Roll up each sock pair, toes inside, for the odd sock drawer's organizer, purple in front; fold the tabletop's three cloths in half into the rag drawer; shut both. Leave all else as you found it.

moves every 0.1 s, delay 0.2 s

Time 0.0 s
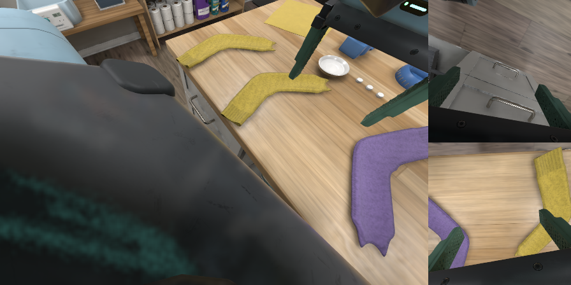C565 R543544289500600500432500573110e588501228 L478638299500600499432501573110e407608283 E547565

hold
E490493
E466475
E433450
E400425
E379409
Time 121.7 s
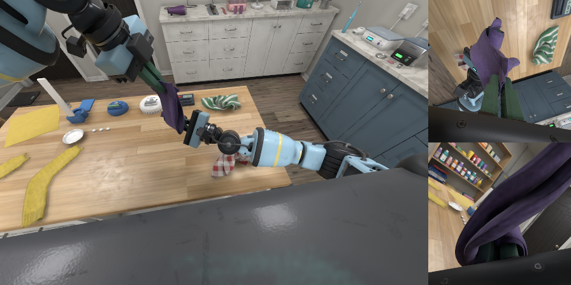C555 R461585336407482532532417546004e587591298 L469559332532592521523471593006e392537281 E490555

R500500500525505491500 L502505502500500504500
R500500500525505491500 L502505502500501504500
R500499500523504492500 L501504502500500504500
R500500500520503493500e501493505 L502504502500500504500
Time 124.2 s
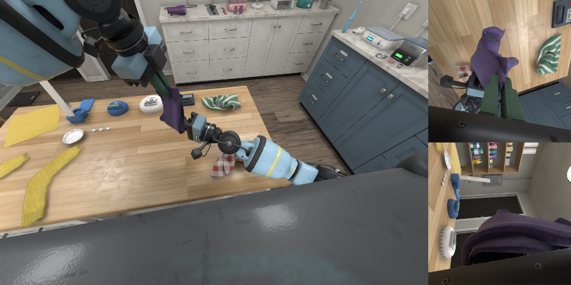C555 R461585336407483532508405470004e582604287 L470564334523596518528475593006e396537284 E490555

R500500500518503494500 L493504504496501496500
R500500500519503493500 L494504505496500496500
R500500500519504493500 L495505505496500498500
R500501499519504493500 L497506505496501500500
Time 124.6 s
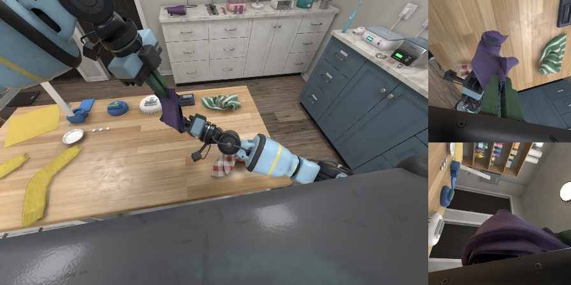C555 R462585336407482532497416447004e583602289 L467566336529595513527479594006e394540283 E490555

R500501500519503493500 L499506505496501501500
R500500500519503493500 L500506506496501501500
R500501500519503493500 L499507507496501501500
R500501499518503494500 L499507506497501502500
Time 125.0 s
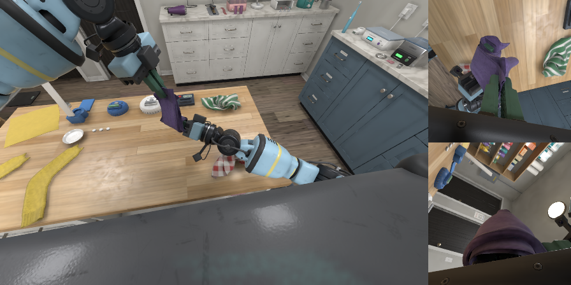C555 R461585336407483532486435425004e583603288 L466568338529595507528485595006e397541285 E490555

R500499500519503494500 L499505505497501502500
R500501500519503493500 L499506505497501502500
R501501500519504493500 L499506505497501502500
R501501499519504493500 L499507504497501502500
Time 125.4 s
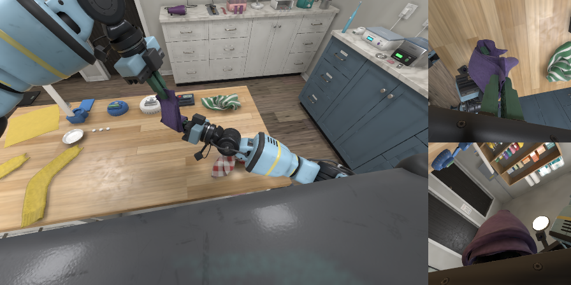C555 R461585336407482532478456413004e583603288 L466571340527596502530490595006e399541286 E490555

R500500499518503493500 L499506504498501503500
R499500499518503493500 L500506504499501503500
R500501499518503494500 L500506504499500503500
R500501498517503494500 L499506503498500503500
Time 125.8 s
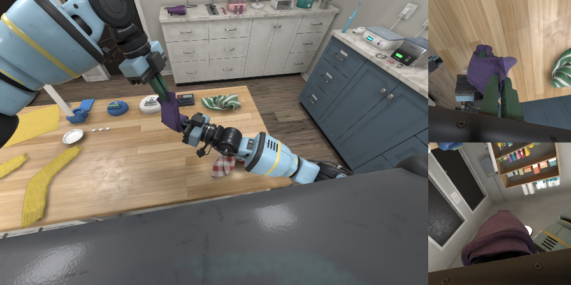C555 R461585336407483533469488406004e583603288 L465575342524597496532496595006e403541288 E490555

R500500498514502495500 L499504503
R500500498511501496500 L499502503499500501500
R500500499507501498500 L499501503500500501500
R500500498503500499500 L500500502
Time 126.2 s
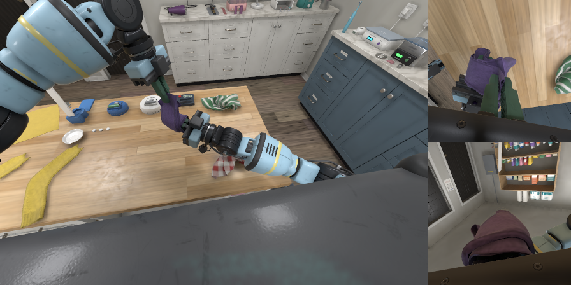C555 R462585336407483533465511407004e583603288 L465577343520598493533500595006e406542289 E490555

hold
hold
R499501498
hold
